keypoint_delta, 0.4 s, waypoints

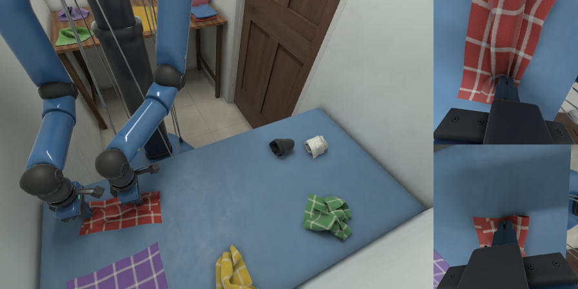R -394 676 235, 0 100 0, -32 0 95, 3. L -246 677 282, 1 100 1, -32 0 95, 2. Base. Camera 1444, 2 79 61, 100 -2 0

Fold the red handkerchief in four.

R500488501501501496498501504 L501487502498501503501501495 B500500500
